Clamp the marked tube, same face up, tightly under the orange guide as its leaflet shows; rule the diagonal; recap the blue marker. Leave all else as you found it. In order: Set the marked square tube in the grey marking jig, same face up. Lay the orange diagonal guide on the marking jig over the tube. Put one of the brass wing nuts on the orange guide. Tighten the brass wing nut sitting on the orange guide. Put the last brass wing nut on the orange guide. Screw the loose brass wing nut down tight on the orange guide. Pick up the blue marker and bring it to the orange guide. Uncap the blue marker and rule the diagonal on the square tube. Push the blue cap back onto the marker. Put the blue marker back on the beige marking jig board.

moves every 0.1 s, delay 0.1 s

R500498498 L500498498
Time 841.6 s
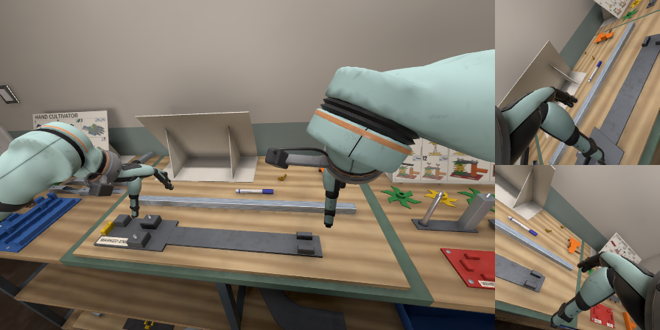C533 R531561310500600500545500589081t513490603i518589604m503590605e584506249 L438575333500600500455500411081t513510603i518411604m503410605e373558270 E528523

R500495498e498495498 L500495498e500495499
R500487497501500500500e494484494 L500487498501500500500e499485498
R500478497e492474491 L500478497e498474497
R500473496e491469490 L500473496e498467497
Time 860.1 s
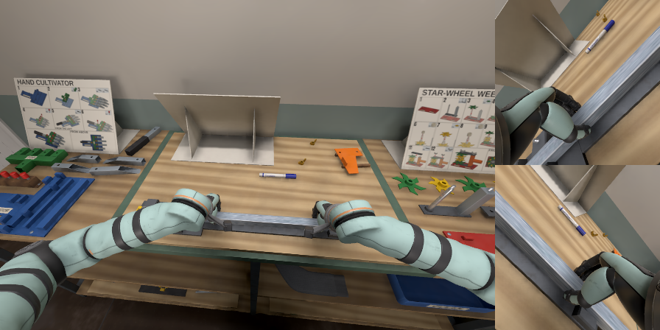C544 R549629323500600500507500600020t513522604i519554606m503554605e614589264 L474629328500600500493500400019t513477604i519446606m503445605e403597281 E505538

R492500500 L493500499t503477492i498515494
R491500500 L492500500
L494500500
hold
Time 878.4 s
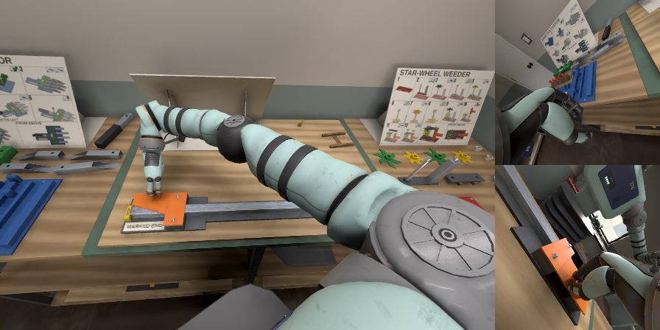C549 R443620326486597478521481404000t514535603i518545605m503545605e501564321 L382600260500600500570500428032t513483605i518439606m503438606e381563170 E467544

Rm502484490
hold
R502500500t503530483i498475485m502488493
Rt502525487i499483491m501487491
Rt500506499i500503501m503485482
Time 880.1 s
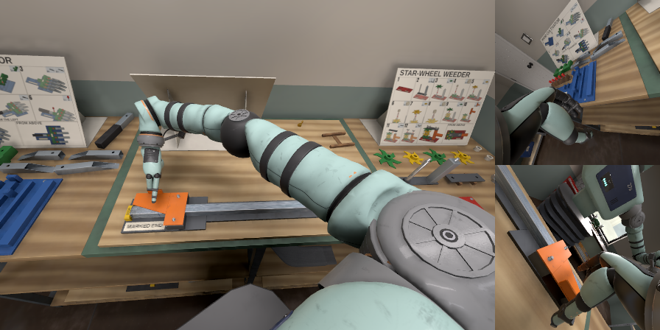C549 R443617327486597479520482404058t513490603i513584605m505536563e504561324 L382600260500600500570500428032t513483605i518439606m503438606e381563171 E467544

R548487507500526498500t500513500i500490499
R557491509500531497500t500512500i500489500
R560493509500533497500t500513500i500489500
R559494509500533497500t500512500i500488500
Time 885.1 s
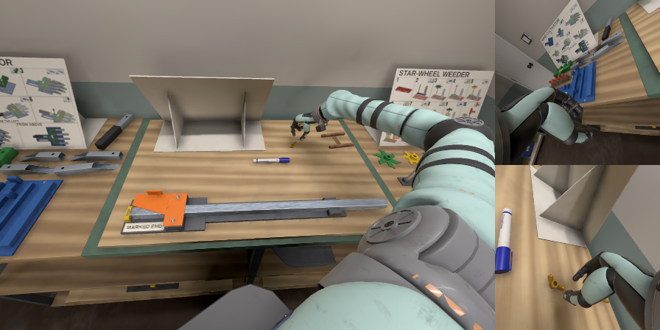C548 R554621397500600500430500571012t512522604i513556605m505536562e601556318 L381601260500600500570500428032t513483605i518439606m503438606e380564171 E467544

hold
hold
R499508499t500501500
R498517499500501500500t501506499i501496499m500500499
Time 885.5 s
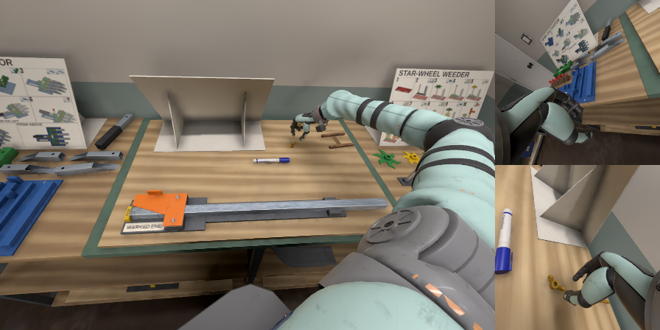C548 R554621397500600500430500571012t512522604i513556605m505536562e601556318 L381601260500600500570500428032t513483605i518439606m503438606e380564171 E467544

R499518499t500502500i500499500m501500500
R500515499t500503500i500498500m501500500
R500509498t500505499i500496499m500500499
Rt500499500i500501500m499500500
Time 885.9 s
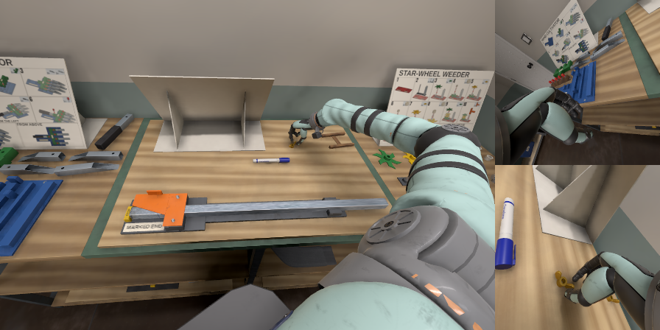C548 R554629397500600500430500572008t513525604i513555605m506536562e600562319 L381601260500600500570500428032t513483605i518439606m503438606e380564171 E467544

Ri500501500
Rt500500501i500501501m500500501
Rt500503501i500498501
hold
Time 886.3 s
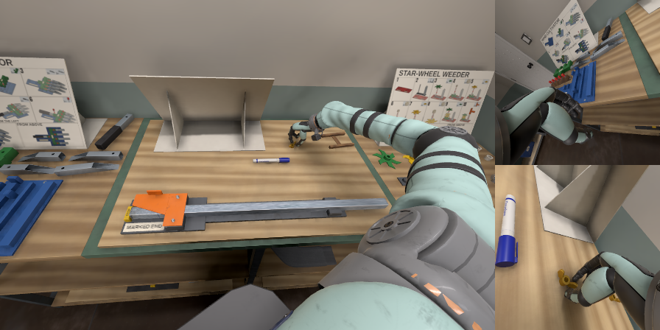C548 R554630397500600500430500572007t513525604i513554605m505536562e600562319 L381601260500600500570500428032t513483605i518439606m503438606e380564171 E467544

Rt500505500i500496500
Rt500506500i500495500
Rt500506500i500495500
Rt500506500i501495500
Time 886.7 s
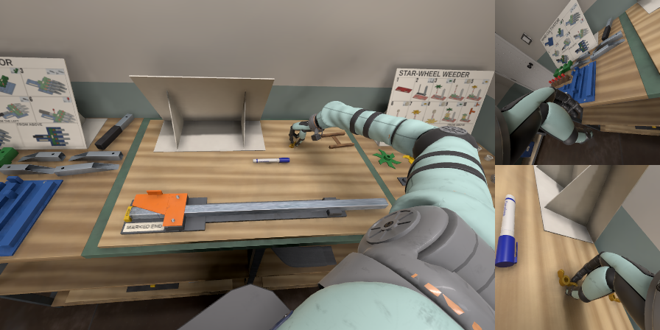C548 R554630397500600500430500572000t513531605i513550605m505536562e600562319 L381601260500600500570500428032t513483605i518439606m503438606e380564171 E467544

Ri501494500
Rt500503499i500497499
Rt501507497i501493497m500500499
Rt501511495i502489495m500500497
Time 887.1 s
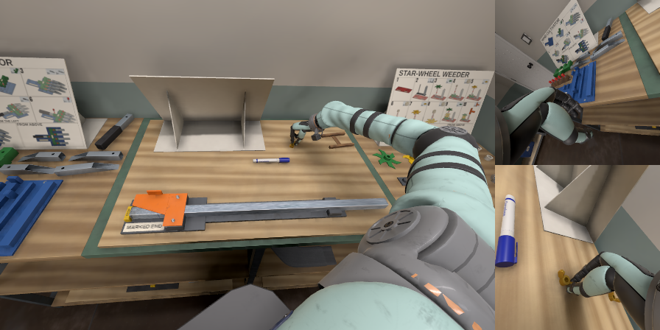C548 R554630397500600500430500572000t513534605i514548607m505536562e600562319 L381601260500600500570500428032t513483605i518439606m503438606e380564171 E467544

Rt501513495i502489495
Rt501514495i502488495m500500497
R500498499t501513496m500500497
hold
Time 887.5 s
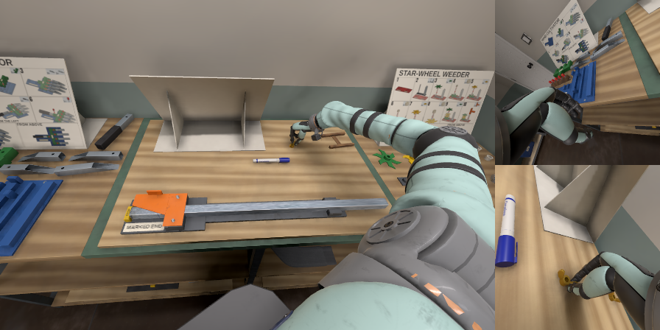C548 R554630396500600500430500572000t513535604i514547606m505536559e600562318 L381601260500600500570500428032t513483605i518439606m503438606e380564171 E467544

Rm500500497
hold
R500496499
R499486499t502512495m500500498
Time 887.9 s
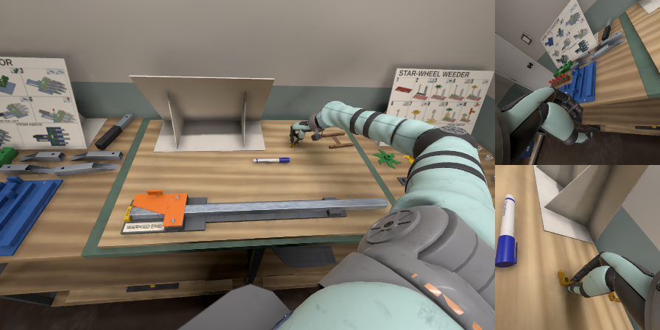C548 R554630397500600500430500572000t512536605i514547606m505537556e600562319 L381601260500600500570500428032t513483605i518439606m503438606e380564171 E467544

R497476497500499500500
R486473489500494500500
R472474481500488501500m500501498
R459478473500481500500
